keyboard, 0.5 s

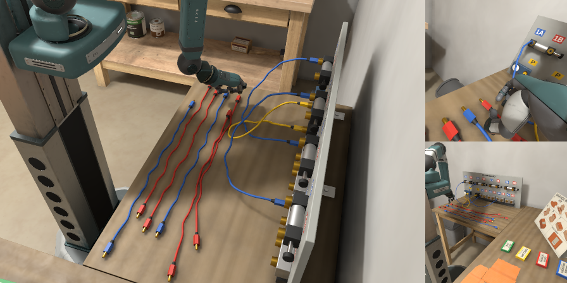R 68 828 1071, 13 94 32, 99 -13 -5, 12, tips 17 28 106, 17 66 108, 6 44 74. Base. Camera 874, 0 71 71, 100 0 0

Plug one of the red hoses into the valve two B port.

> a5 f3 s5 i11 e12 j5
